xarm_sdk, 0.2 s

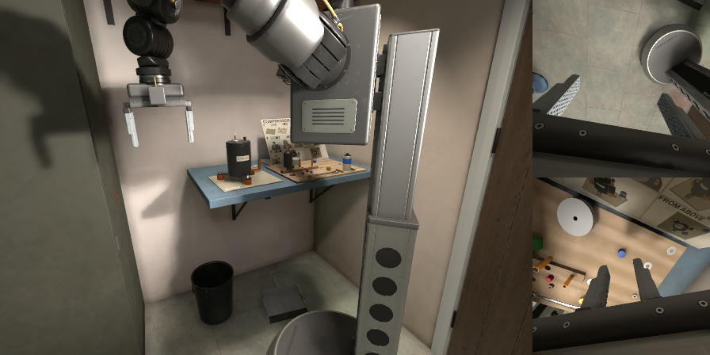R 265 -723 153, 0 1 -100, -12 -99 -1, 34. L 401 300 284, 0 -1 -100, -73 -69 0, 110. Base. Camera -37 750 356, 36 -89 -28, -93 -37 -3
right.set_servo_cartesian([265.3, -723.4, 152.9, -179.4, 0.1, -6.9])
right.set_gripper_position(262)
left.set_servo_cartesian([401.2, 299.9, 283.5, 179.8, -0.3, -46.7])
left.set_gripper_position(850)
base.move(0.0, 0.0, 0.0)

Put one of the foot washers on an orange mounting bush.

right.set_servo_cartesian([252.1, -745.5, 132.1, -179.8, 0.2, 19.6])
left.set_servo_cartesian([401.3, 299.9, 283.3, 179.9, -0.2, -46.7])
base.move(-0.2, 0.0, 0.0)
